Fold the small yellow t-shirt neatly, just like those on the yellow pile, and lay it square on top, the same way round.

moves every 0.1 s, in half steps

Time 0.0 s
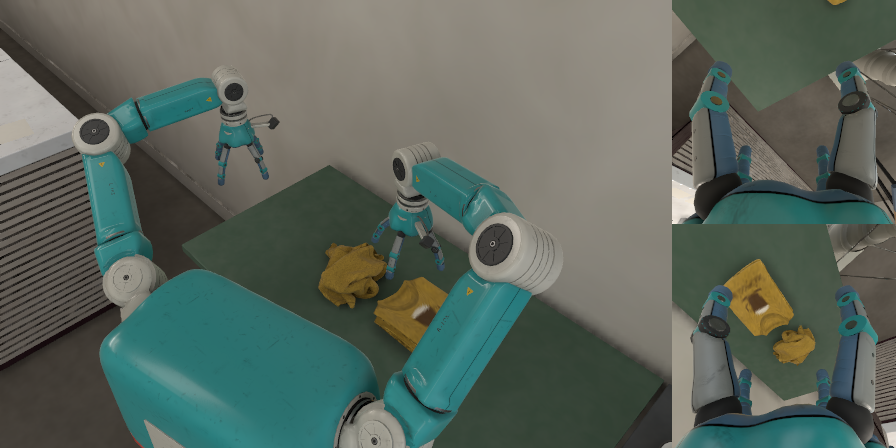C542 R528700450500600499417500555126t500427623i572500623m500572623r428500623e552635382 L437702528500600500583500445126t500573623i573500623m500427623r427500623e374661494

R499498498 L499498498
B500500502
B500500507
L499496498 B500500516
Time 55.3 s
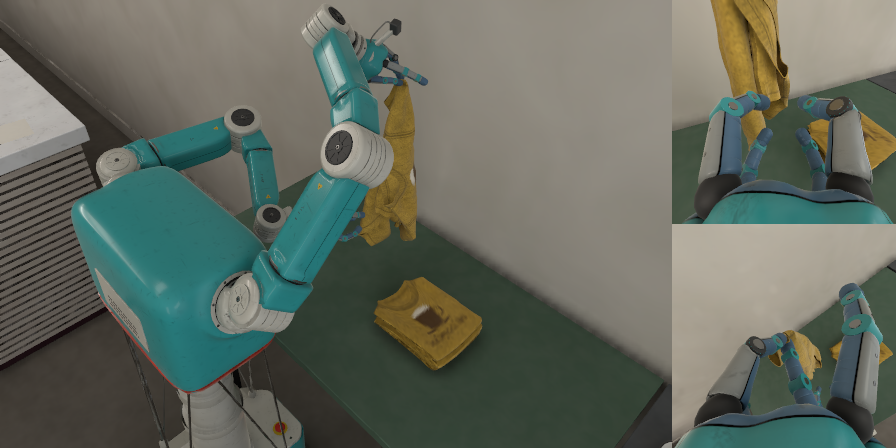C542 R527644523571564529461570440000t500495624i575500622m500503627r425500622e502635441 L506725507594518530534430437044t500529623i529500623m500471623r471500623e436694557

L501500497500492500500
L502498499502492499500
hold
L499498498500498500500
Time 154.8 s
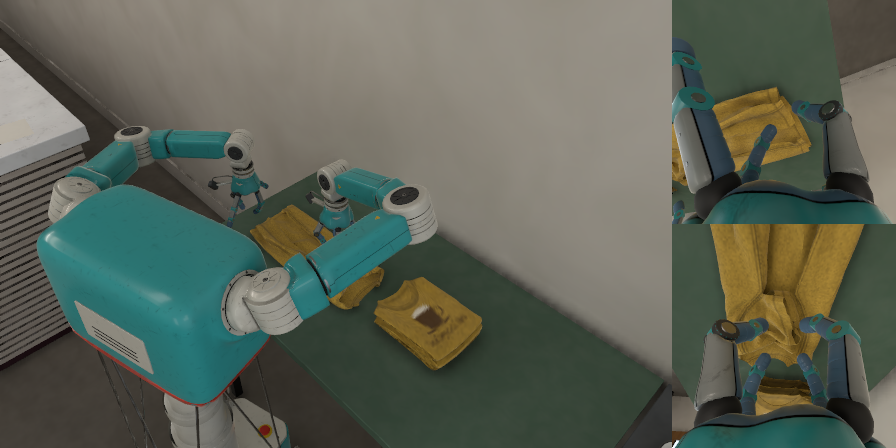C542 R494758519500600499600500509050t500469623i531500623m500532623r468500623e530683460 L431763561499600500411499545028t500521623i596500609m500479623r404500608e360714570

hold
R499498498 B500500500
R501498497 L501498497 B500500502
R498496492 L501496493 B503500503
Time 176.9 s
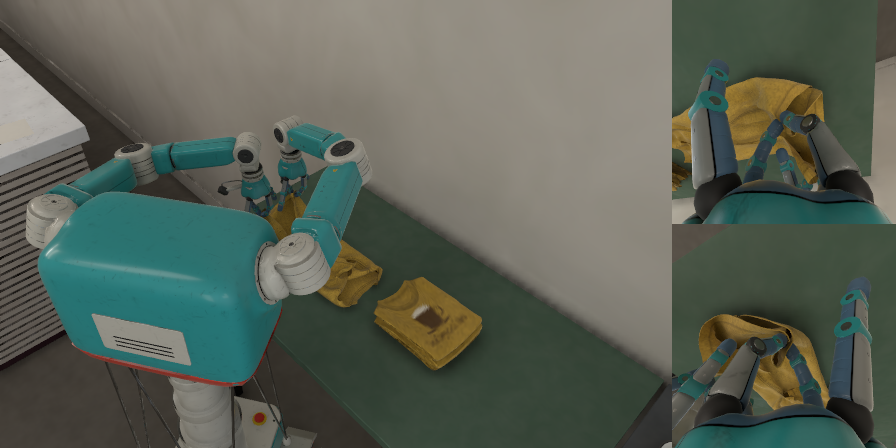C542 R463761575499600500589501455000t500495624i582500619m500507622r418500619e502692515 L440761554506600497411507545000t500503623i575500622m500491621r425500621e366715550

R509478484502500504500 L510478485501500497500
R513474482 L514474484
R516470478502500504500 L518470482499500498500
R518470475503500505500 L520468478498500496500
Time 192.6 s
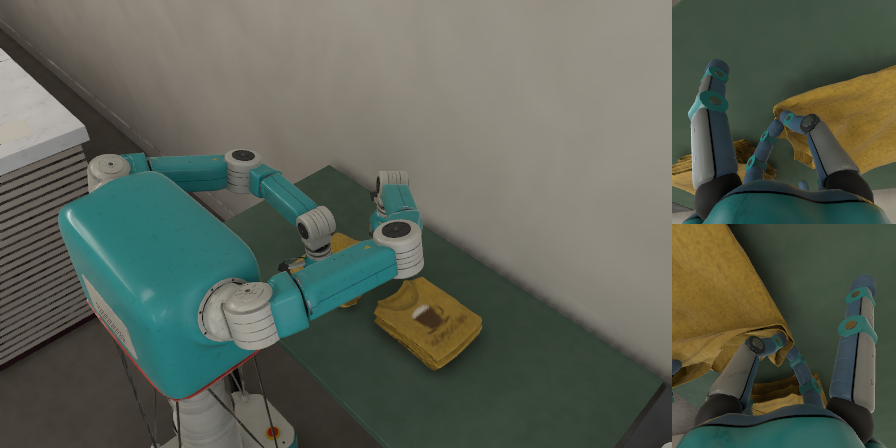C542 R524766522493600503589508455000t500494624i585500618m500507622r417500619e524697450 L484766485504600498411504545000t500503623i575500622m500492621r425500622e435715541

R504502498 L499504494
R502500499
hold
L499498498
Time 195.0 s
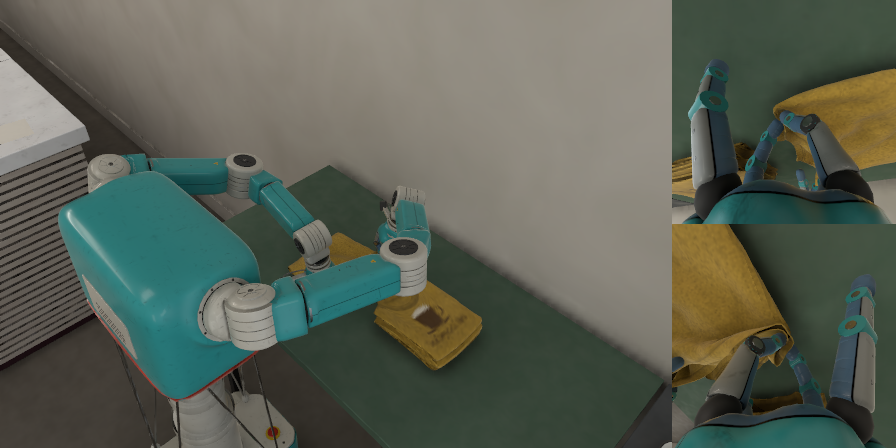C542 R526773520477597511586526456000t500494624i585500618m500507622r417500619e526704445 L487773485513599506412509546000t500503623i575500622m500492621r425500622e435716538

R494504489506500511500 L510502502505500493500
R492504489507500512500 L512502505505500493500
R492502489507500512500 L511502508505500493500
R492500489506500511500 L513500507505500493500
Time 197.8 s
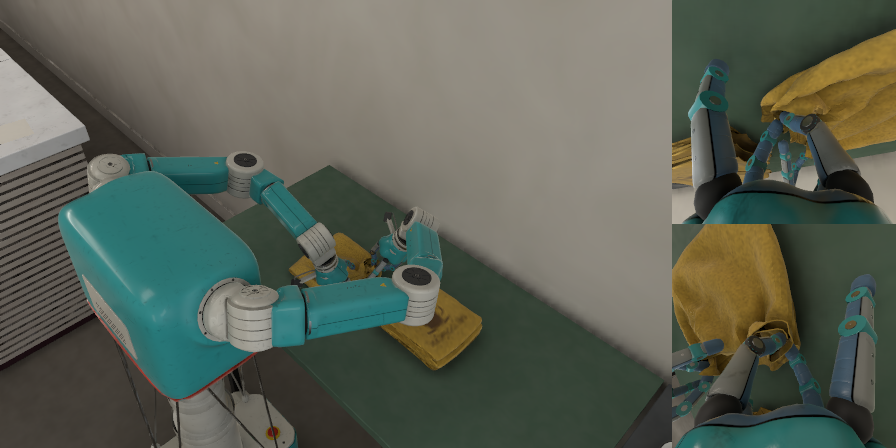C542 R520774513455587522577550461000t500494624i585500618m500506622r417500619e530712432 L496774491526595515413516547000t500503623i575500622m500492621r425500622e436715537

hold
hold
hold
hold
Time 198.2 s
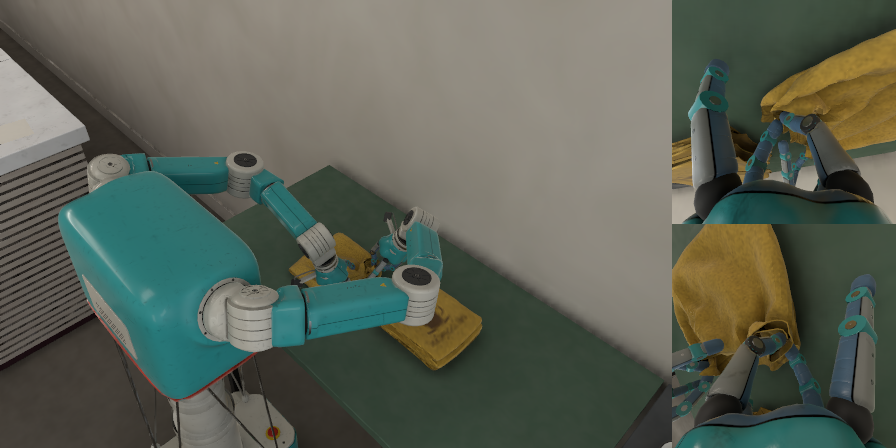C542 R520774513455587522577550461000t500494624i585500618m500506622r417500619e530712432 L496774491526595515413516547000t500503623i575500622m500492621r425500622e436715537

hold
hold
hold
hold
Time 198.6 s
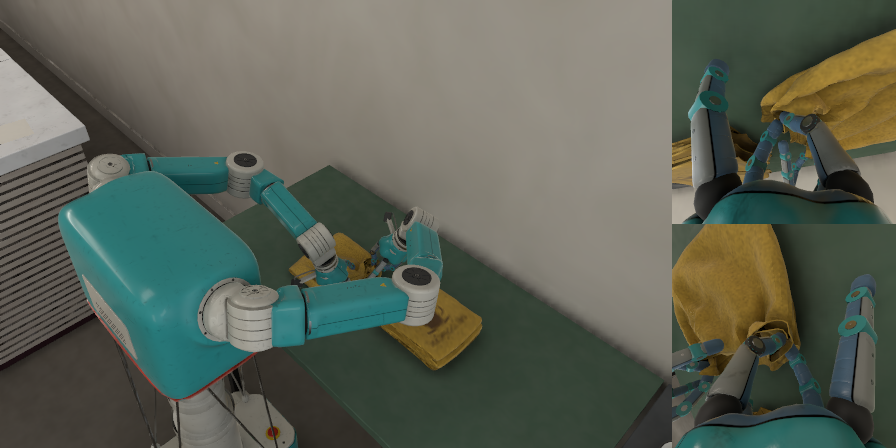C542 R520774513455587522577550461000t500494624i585500618m500506622r417500619e530712432 L496774491526595515413516547000t500503623i575500622m500492621r425500622e436715537

hold
hold
hold
hold
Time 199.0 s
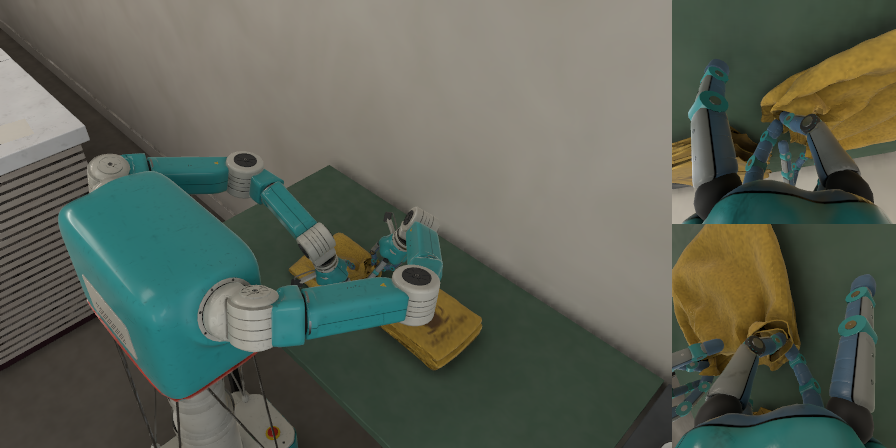C542 R520774513455587522577550461000t500494624i585500618m500506622r417500619e530712432 L496774491526595515413516547000t500503623i575500622m500492621r425500622e436715537

hold
hold
hold
hold
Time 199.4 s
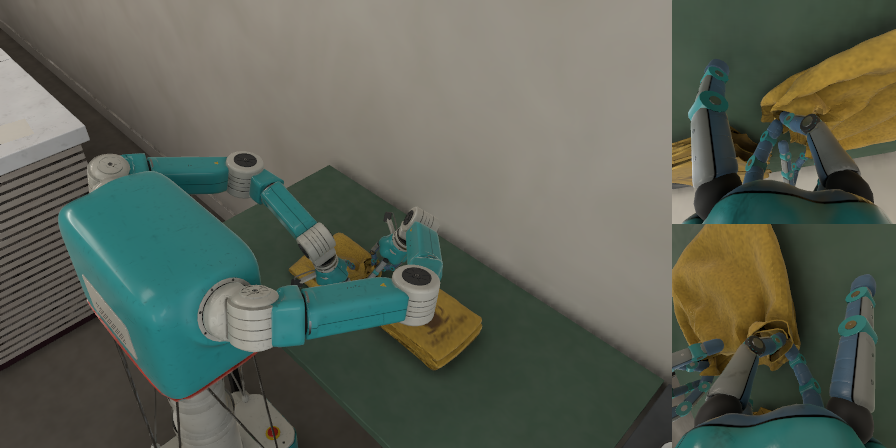C542 R520774513455587522577550461000t500494624i585500618m500506622r417500619e530712432 L496774491526595515413516547000t500503623i575500622m500492621r425500622e436715537

hold
hold
hold
hold
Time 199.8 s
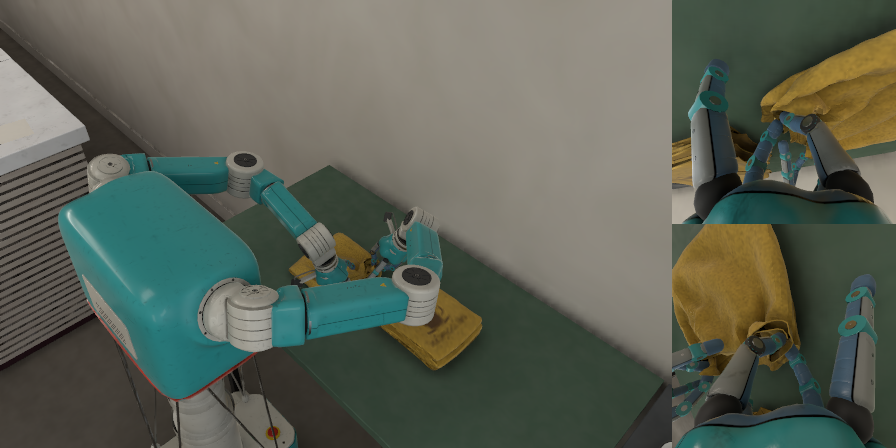C542 R520774513455587522577550461000t500494624i585500618m500506622r417500619e530712432 L496774491526595515413516547000t500503623i575500622m500492621r425500622e436715537

hold
hold
hold
hold
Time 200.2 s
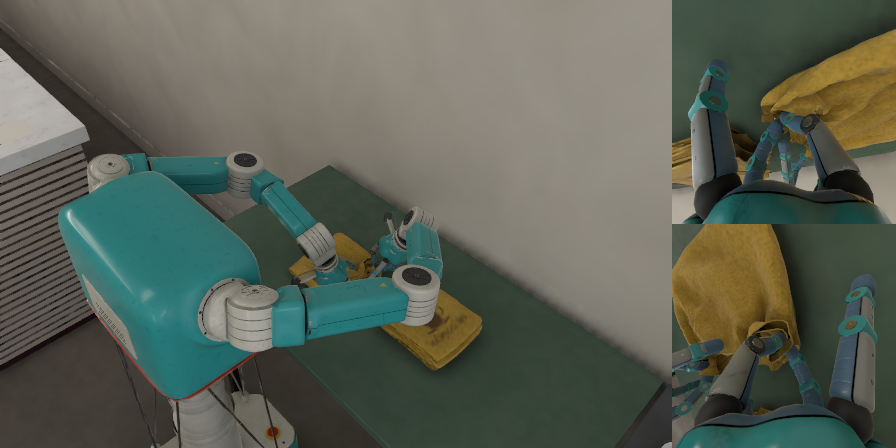C542 R520774513455587522577550461000t500494624i585500618m500506622r417500619e530712432 L496774491526595515413516547000t500503623i575500622m500492621r425500622e436715537

hold
hold
hold
hold
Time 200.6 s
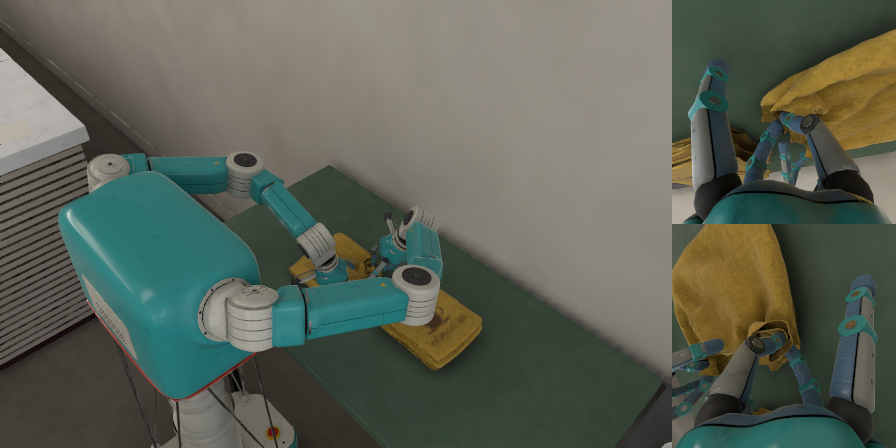C542 R520774513455587522577550461000t500494624i585500618m500506622r417500619e530712432 L496774491526595515413516547000t500503623i575500622m500492621r425500622e436715537

R499496498t500525481m500469474r498500498 L499498498499500498500t500477481i501500499m500530476r499500500
R501496497t500515488i504500497m500480485r494500496 L501498497t500487489i507500496m500520487r493500497
Rt500498497m500500497r493500495 L501498497501502497500t500505497i514500491m500501498r485500491
R503496496t500488499i509500493m500512501r488500491 L501498497501502497500t500514500i519500487m500490502r485500491
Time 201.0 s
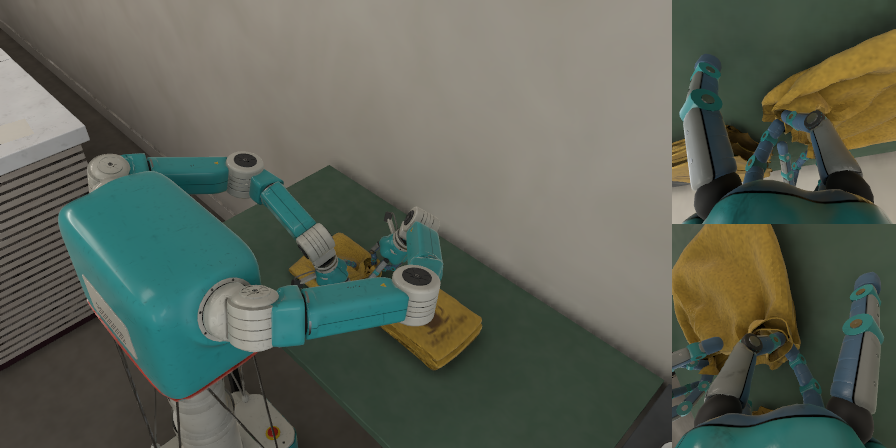C542 R520774513455587522577550461001t500492622i587500616m500506621r413500616e530712432 L496774490527595515414517548000t500507622i584500617m500493620r415500617e436715537

R503498496t500487500i509500492m500514502r491500493 L501498497498500496500t500515500i515500490m500487503r489500493
R504498498t500489501i507500494m500514503r494500495 L503498496r491500493
R504498498t500496500m500506501r497500497 L503498496499502498500t500504501m500495502
R503496496m500501500r497500497 L503496496499502498500i501500499
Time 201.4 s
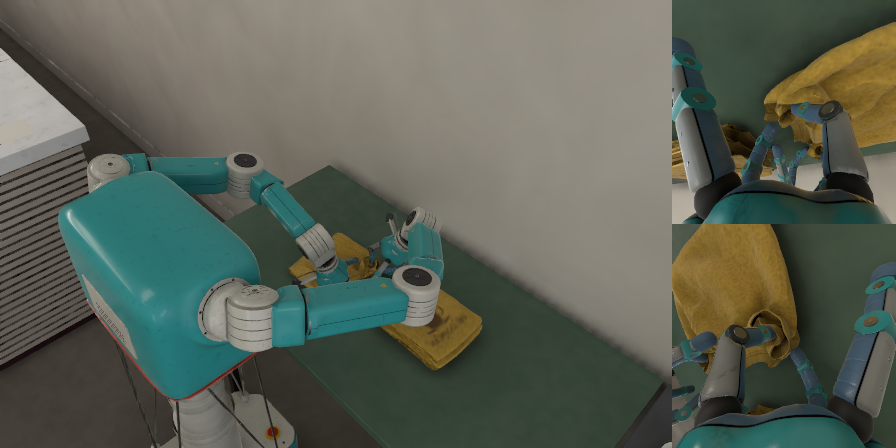C542 R521774513455587522577550461026t500480623i595500609m500520623r406500611e530712432 L497774490529595514414519548025t500520623i596500609m500481623r406500610e436715537

Rt500501500i501500499 L501498497499500498500
R501496497 L501498497499500498500
R506494495 L502494495498500496500
R511488492499500498500 L505488493496502497500
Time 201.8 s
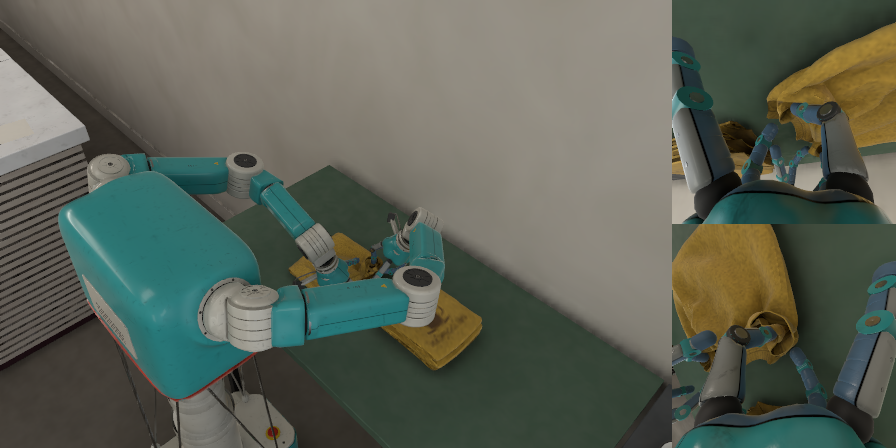C542 R523774512455587522577550461025t500481623i596500609m500519623r404500608e531711431 L498774489531594512415521548025t500519623i596500608m500481624r406500610e436716538

R513484491498500496500 L506484490495502496500
R513482491500500496500 L505480488494502497500
R510478493499500494500 L502476490494502497500
R507474496497500495500 L499474494495502498500e498486510
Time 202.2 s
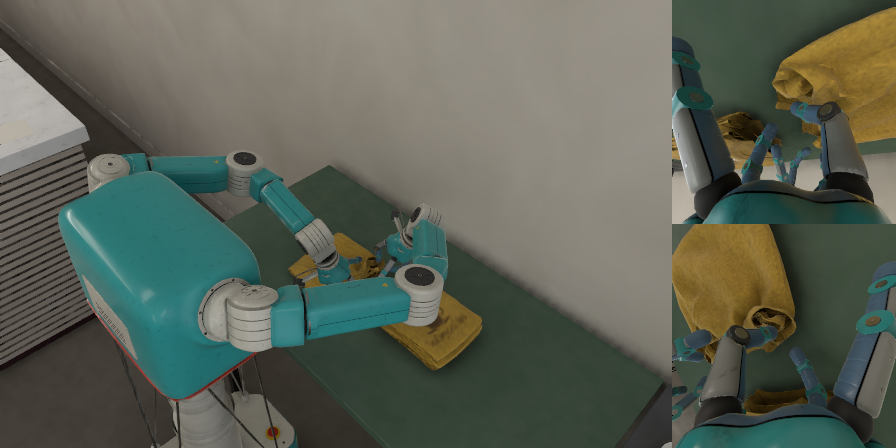C542 R525770511459588521579547460024t500481623i596500609m500519623r404500608e531709430 L499770487533594508416525548024t500519623i596500608m500481624r406500610e436715538

R504470500496500493500 L495472496496500500500e498484510
R503468501495500491500 L494470497496500500500e501488506
R499468503495500491500 L493470495496500502500e499488507
R499468503495500491500 L492470497496500502500
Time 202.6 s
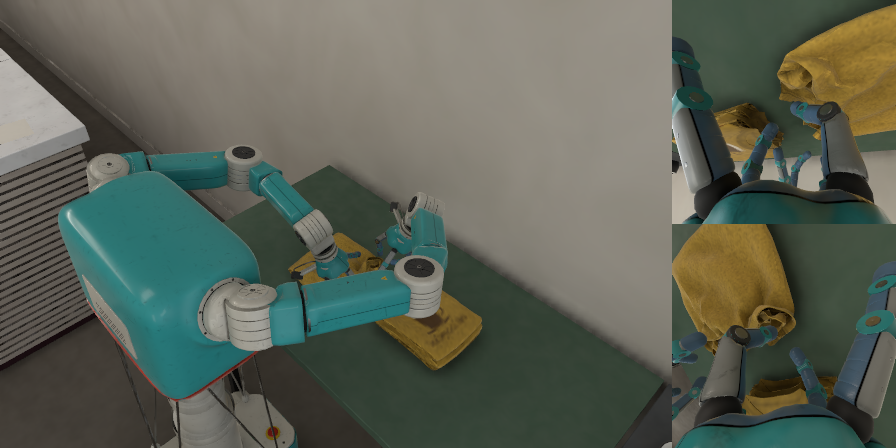C542 R526764511464591518582540459024t500481623i596500609m500519623r404500608e531704431 L498764486532595505416526547024t500519623i596500608m500481624r406500610e436711540

R502468504495500491500 L491472500496500502500
R502472504496500493500e497472508 L490476503496502502500
R499476503497500495500 L492478502
R499480503497500495500 L492484502497500499500
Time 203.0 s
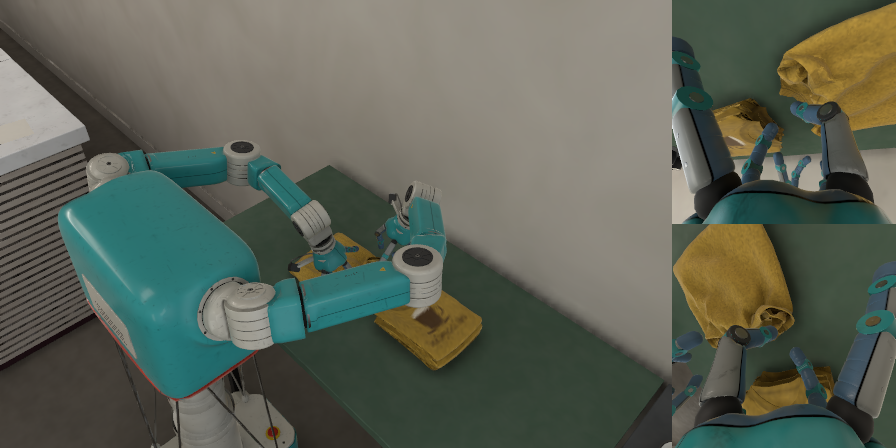C542 R527759512469594516584535458024t500481623i596500609m500519623r404500608e531698432 L496759487531595502416527548024t500519623i596500608m500481624r406500610e435709542

R500488500 L494490501
hold
hold
hold
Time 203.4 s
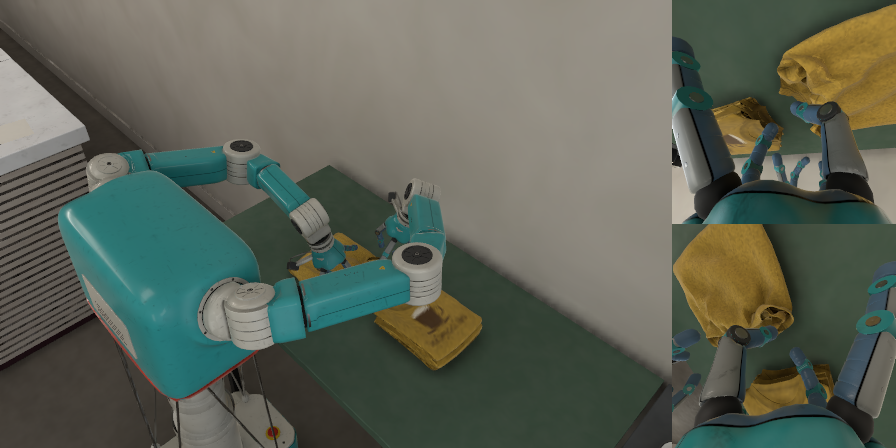C542 R527758512470594515584534458024t500481623i596500609m500519623r404500608e531697433 L495758487532595502416527547024t500519623i596500608m500481624r406500610e435709543

Lt500504500i491500507m500496500r503500502
Li487500510r512500509
Li487500509r509500507
Li486500508r514500509
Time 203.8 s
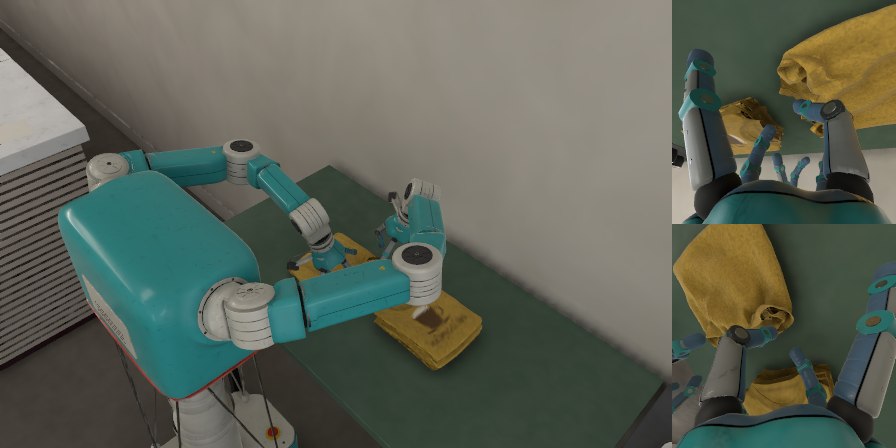C542 R527758512470594515584534458024t500481623i596500609m500519623r404500608e531697433 L495758487532595502416527547031t500523623i586500616m500478624r415500617e435709543

Li486500508r514500508
Li485500507r515500507
Li485500506r515500506
Li485500505r516500505
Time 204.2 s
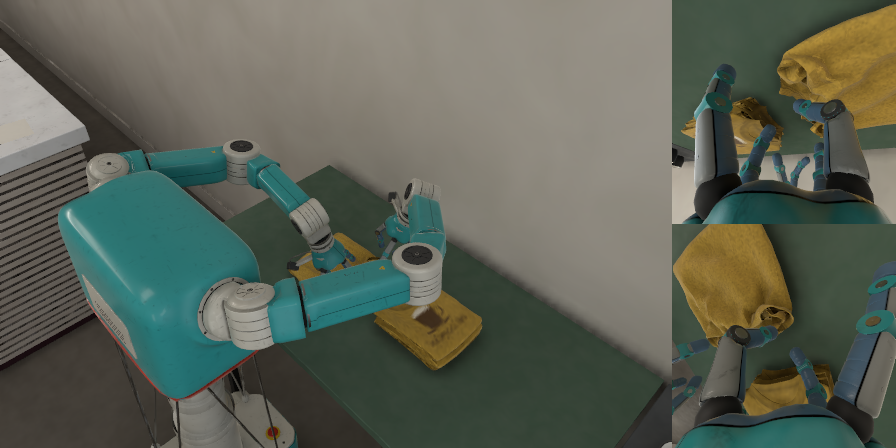C542 R527758512470594515584534458024t500481623i596500609m500519623r404500608e531697433 L495758487532595502416527547032t500523623i567500625m500477624r433500626e435709543

Li484500504r516500504
Li484500503r516500503
Li484500502r516500502
Li484500501r513500501
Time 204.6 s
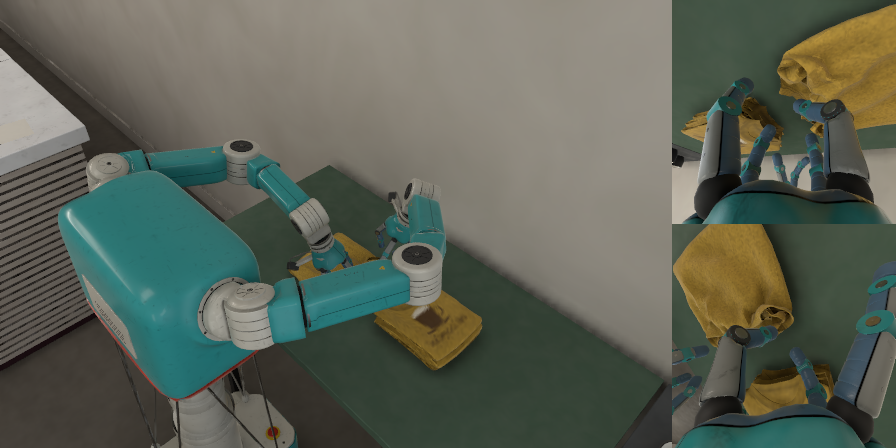C542 R527758512470594515584534458024t500481623i596500609m500519623r404500608e531697433 L495758487532595502416527547032t500523623i551500629m500477624r450500630e435709543

Rt500496500i495500504m500504500r505500504 Li484500500r510500500
Ri487500510r513500510 Li488500499r508500499
Ri487500509r513500510 Li491500499r506500499
Ri486500509r514500509 Li493500498r506500499
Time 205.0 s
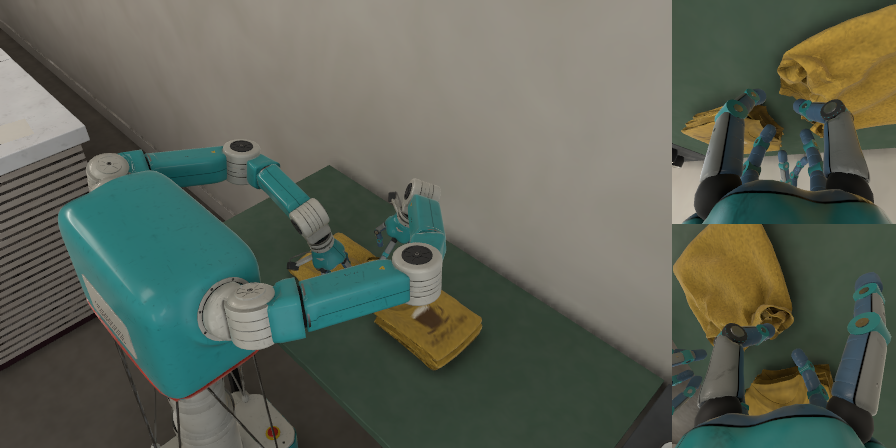C542 R527758512470594515584534458032t500477623i585500617m500522623r414500617e531697433 L495758487532595502416527547032t500523623i534500628m500477624r462500629e435709543

Ri486500508r514500508 Li494500498r506500499
Ri485500507r515500507 Li495500498r506500498
Ri485500506r515500506 Li495500498r505500498
Ri485500505r515500505 Li495500498r504500498
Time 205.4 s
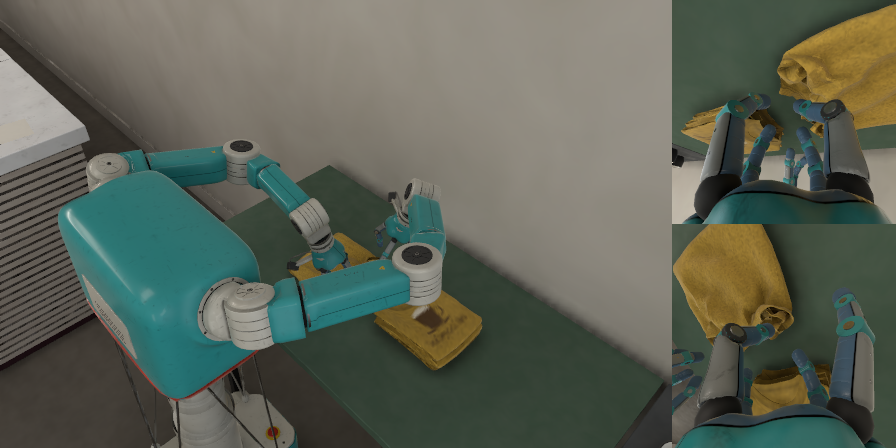C542 R527758512470594515584534458032t500477623i570500624m500523623r429500624e531697433 L495758487532595502416527547032t500523623i529500626m500477624r468500628e435709543

Ri484500504r516500504 Li495500498r504500498
Ri484500503r516500503 Li496500498m500500499r505500498
Ri484500502r516500502 Lr505500498
Ri484500501r516500501 Li499500499r504500497
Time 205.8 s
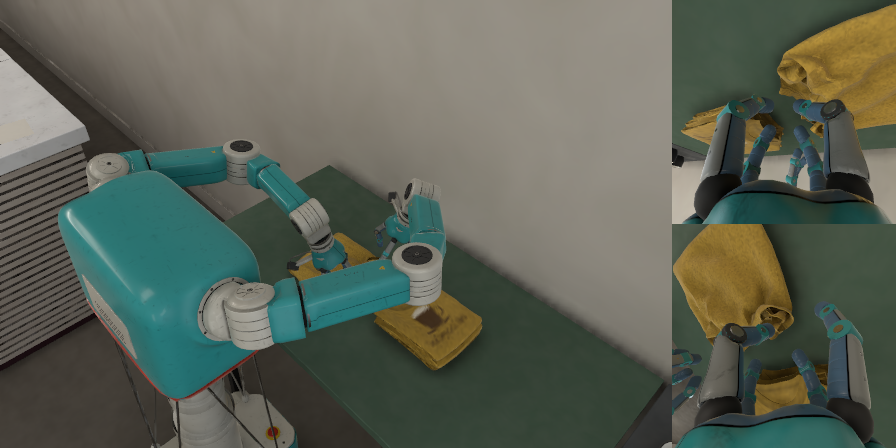C542 R527758512470594515584534458032t500477623i549500629m500523623r450500629e531697433 L495758487532595502416527547032t500523623i523500624m500478623r474500625e435709543

Ri484500500r516500500 Lm500499500r503500498
Ri486500499r515500499
R496498500i489500499r512500499 L497496499501498502500
R495498503501498497500i492500498r509500498 L496496502499496503500
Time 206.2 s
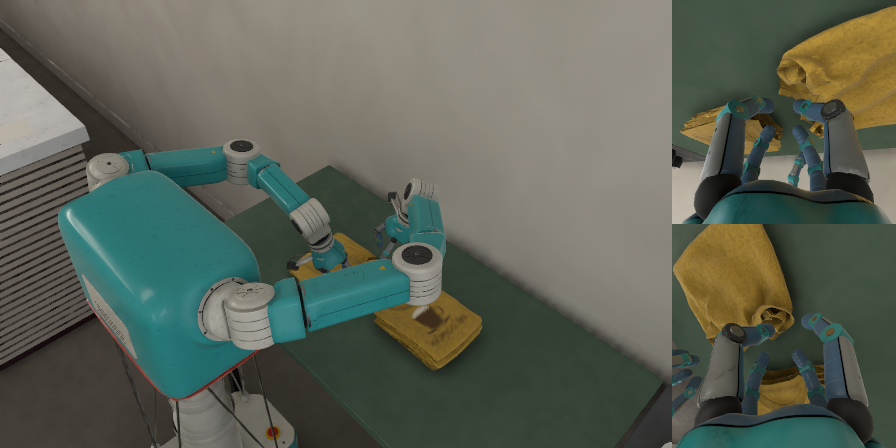C542 R527758512470594515584534458032t500477623i535500628m500523623r466500628e531697433 L495758487531595502416527547033t500523623i523500623m500477623r476500623e435709543

R493496504500496496500i494500498r506500498 L496498502497496504500
R491496505499494494500i495500498r505500498 L496498505497496504500
R489498506499494494500i495500498r505500498 L494498505497494504500
R489498506499494494500i495500498r505500498 L494498505497494504500
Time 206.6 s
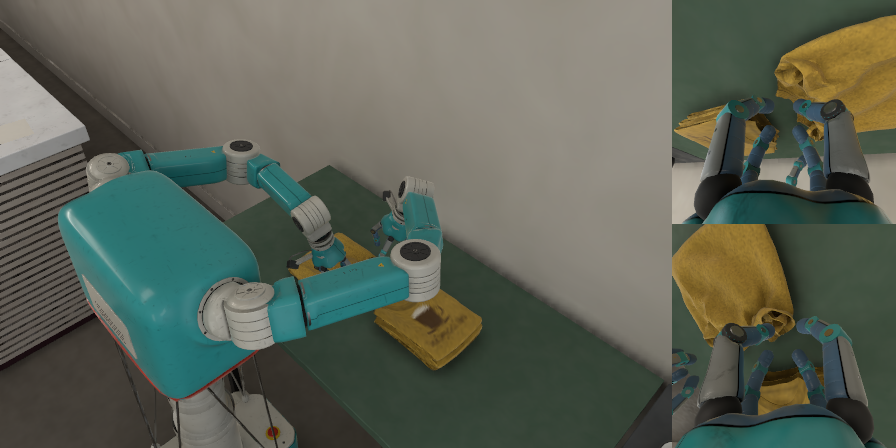C542 R525758513473595514587530461032t500477623i527500626m500523623r473500625e530697435 L494759488528596501413525542033t500523623i523500623m500477623r476500623e434709544

R489496508499494494500i496500497r504500497 L494498505498494505500
R489496508501492493500i497500498 L492498506498492505500
R486498507500492491500r501500499 L490500507497490506500
R486498507500492491500 L490500507497490506500
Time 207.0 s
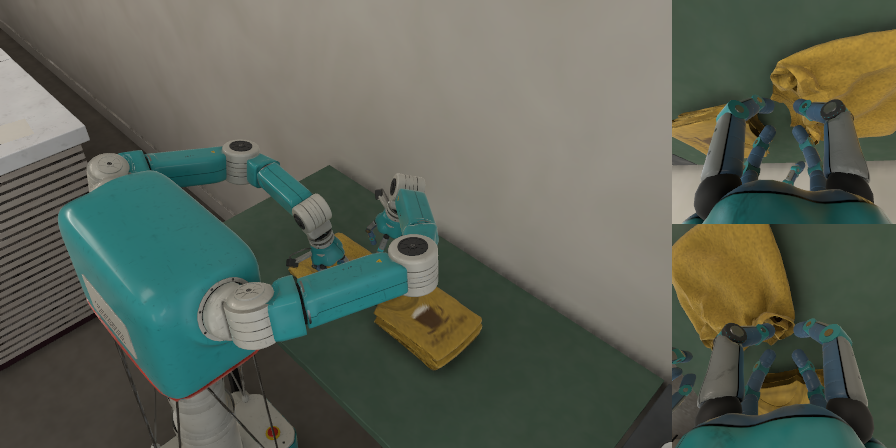C542 R523758515477597512590525466032t500477623i524500623m500523623r477500623e530696437 L493759489524597501410522537033t500523623i523500623m500477623r476500623e434710544

R485498510500492491500 L491500509497490506500
R483498511499490489500 L491500509497490506500
R482498509499490489500 L491500509495490507500
R482498509499490489500 L489500510495490507500
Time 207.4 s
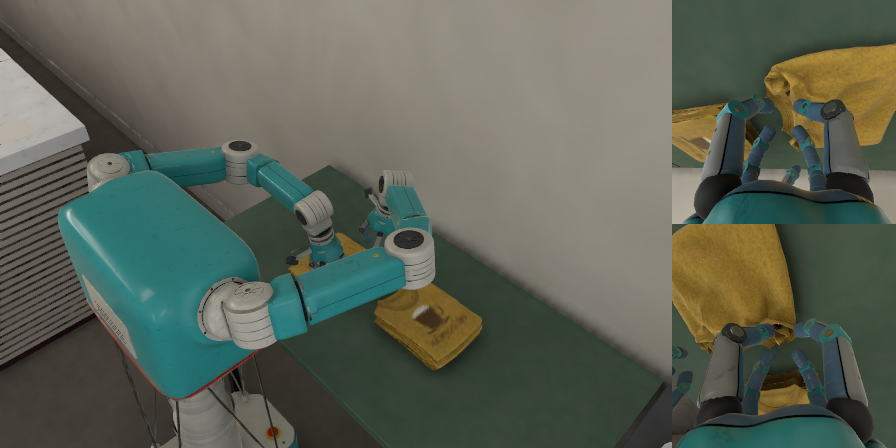C542 R520759518485598510595517473032t500477623i524500623m500523623r476500623e528694440 L491759492519598499406518529033t500523623i523500623m500477623r476500623e433711546

R482500509499490489500 L489502510497490508500
R481500510499488489500 L489504510496488509500
R481500512499488489500 L489504510495488507500
R481502512497490490500 L488504511497488508500
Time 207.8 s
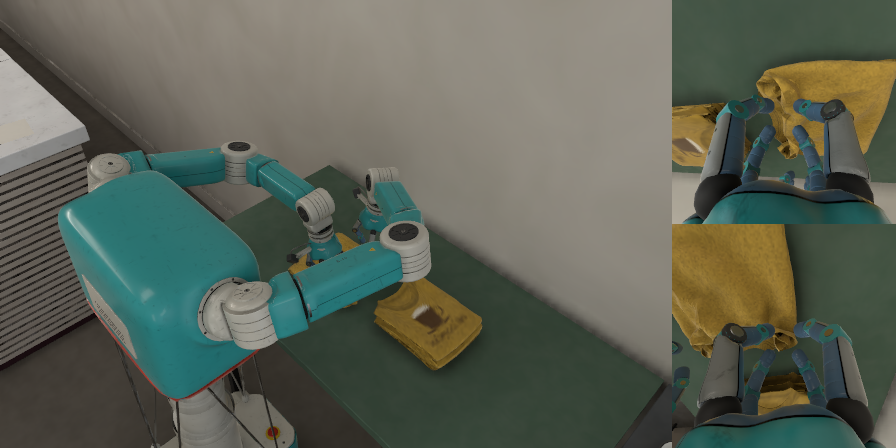C542 R516759520492599508598509481032t500477623i524500623m500523623r476500623e526693444 L489761494513599497403513520033t500523623i523500623m500477623r476500623e432713547

R479506511495490491500 L488510511498488510500
R477512512494488492500 L488516511498488510500
R480516513494488492500 L488520511500490509500
R481520512494490492500 L489524510500490509500
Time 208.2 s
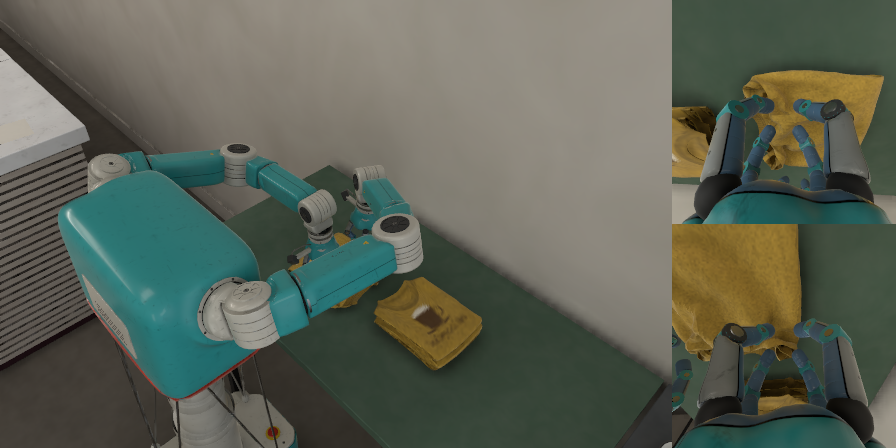C542 R512763523498600503599503489032t500477623i524500623m500523623r476500623e523694450 L486765497506600497401506511033t500523623i523500623m500477623r476500623e431715548

R487524505495490494500 L494526505499490507500
R495524498495492496500 L497524499500494504500
R503526492 L502526495502496504500
R510528488 L508526489
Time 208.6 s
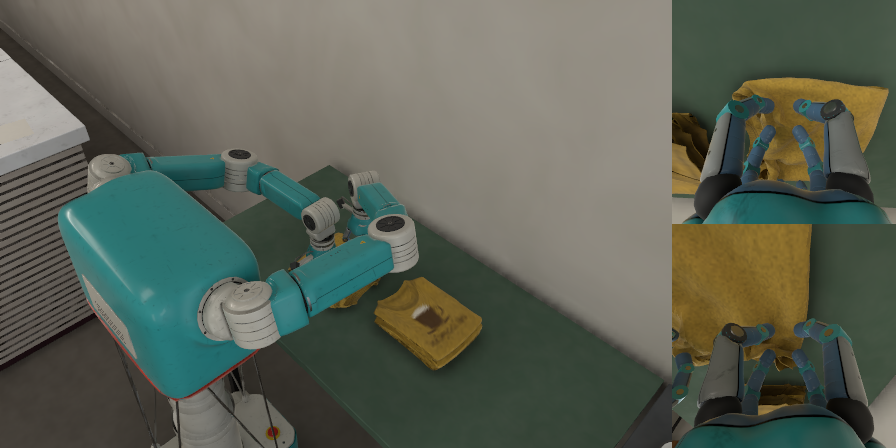C542 R511769523500600500600500494032t500477623i524500623m500523623r477500623e522696453 L486771497502600498400502506033t500523623i523500623m500477623r476500623e431718547

R510526485 L510522485500500500500
R510522485 L509518486
R510516485 L507514487499500498500
R510514485 L510512488499500498500
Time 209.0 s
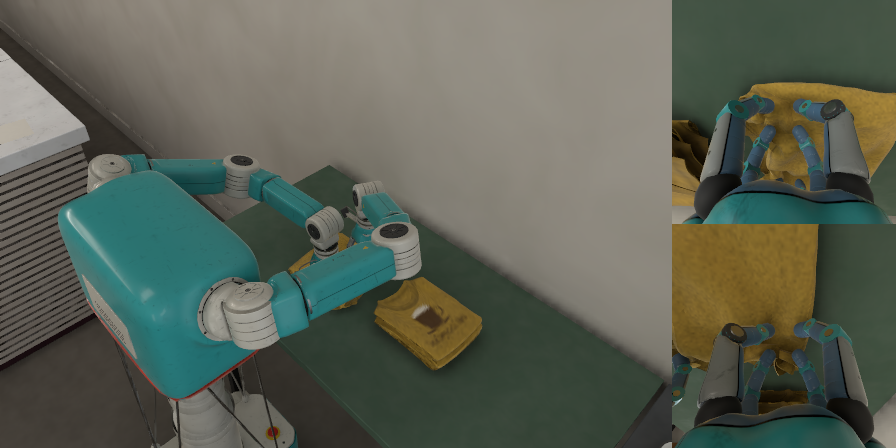C542 R514774520500600500600500493032t500477623i524500623m500523623r477500623e523699451 L488776494502600497400503507033t500523623i523500623m500477623r476500623e432720543

R510512488 L509510486
R510510488 L507506487499500498500
R508506489 L506504490
R507504492 L505504493499500498500
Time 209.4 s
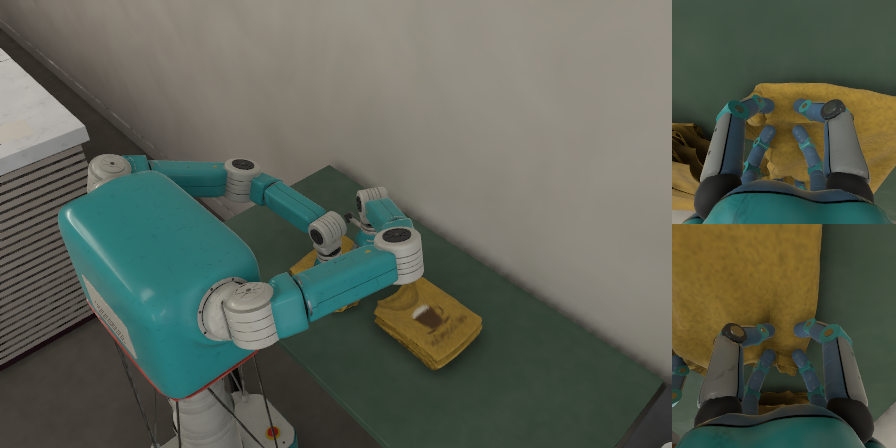C542 R516777518500600500600500493032t500477623i524500623m500523623r477500623e524701449 L490778492503600497400503507033t500523623i523500623m500477623r476500623e433721540

hold
hold
hold
L499496498
R498490496 L501490497
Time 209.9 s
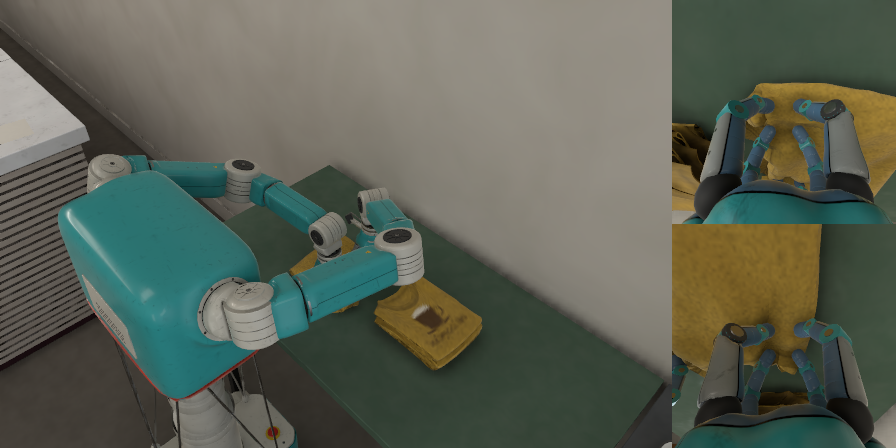C542 R517777517500600500600500493032t500477623i523500623m500523623r477500623e524701448 L490778492504600496400504507033t500523623i523500623m500477623r476500623e433722540

R500482496 L500482496
R501474497 L500474496
R499470498 L499468498
R497466499 L500464500
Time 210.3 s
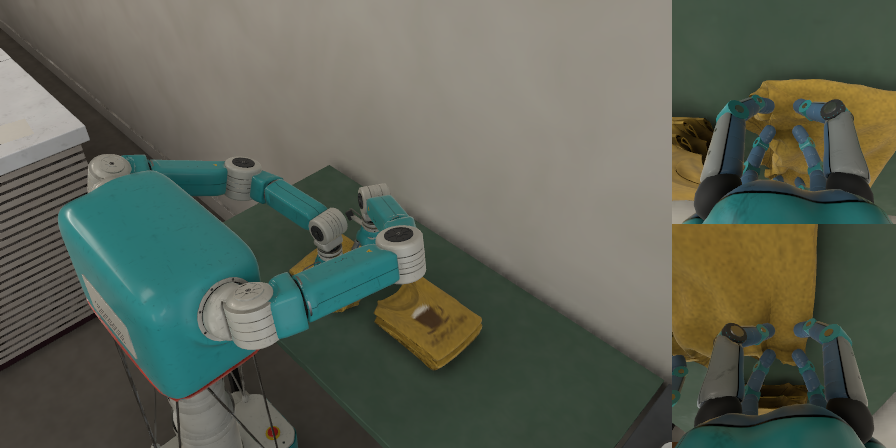C542 R517773517500600500600500493032t500477623i523500623m500523623r477500623e525698447 L491773491504600496400504507033t500523623i523500623m500477623r476500623e434719540

R498462501 L498464501
R498462501 L496462502
R495462503 L495462503
R493464504 L495464503e504478507
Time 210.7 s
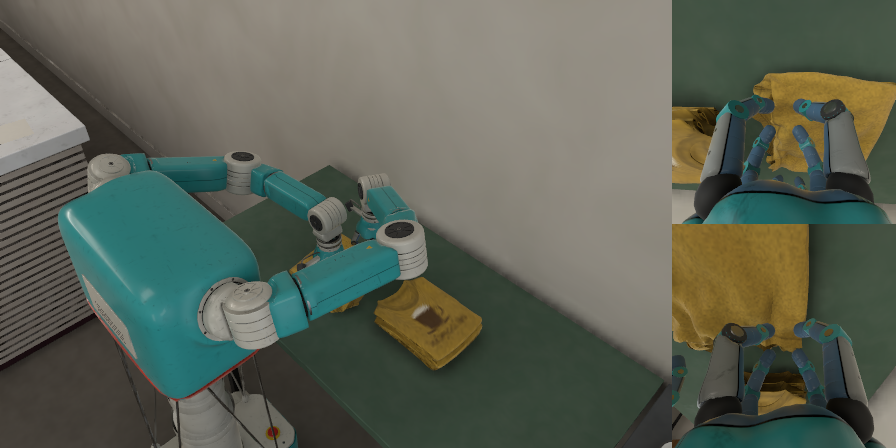C542 R516765517500600500600500493032t500477623i523500623m500523623r477500623e525694447 L490766492504600496400504507033t500523623i523500623m500477623r476500623e434716541

R493468504 L496468505e501478511
R496474505 L493474504
R496480505 L495478503
R496488502 L496486502
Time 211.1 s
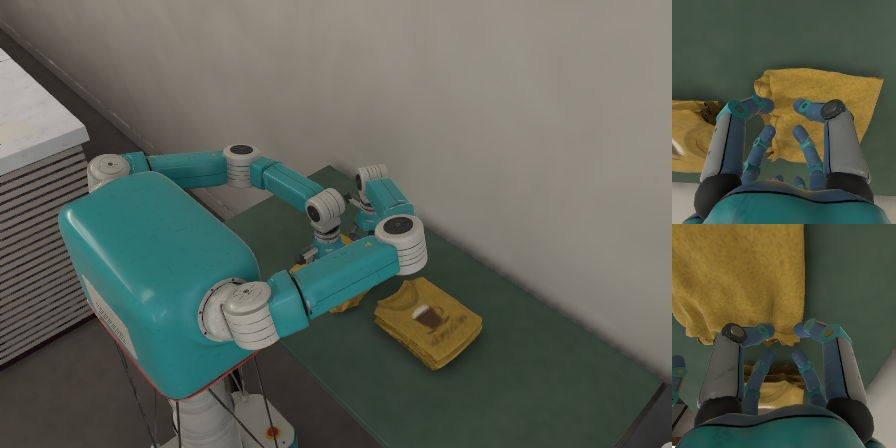C542 R516760518500600500600500493032t500477623i523500623m500523623r477500623e525692448 L489760493504600496400504507033t500523623i523500623m500477623r476500623e434712543

R497494499
hold
hold
B500500504
B500500515
